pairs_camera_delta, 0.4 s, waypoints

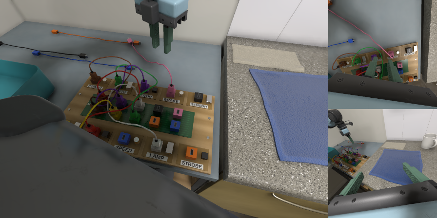R 447 81 143, -34 -47 82, 93 -31 21, 110. L -6 -170 406, 1 54 84, 78 52 -34, 29. Base. Head 28 55. Camera 1264, 0 -57 -82

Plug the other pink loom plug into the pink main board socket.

R: position x=+0 y=+0 z=+0 | L: position x=-40 y=-74 z=+16 rotation rx=-1.5 ry=+17.6 rz=+29.3
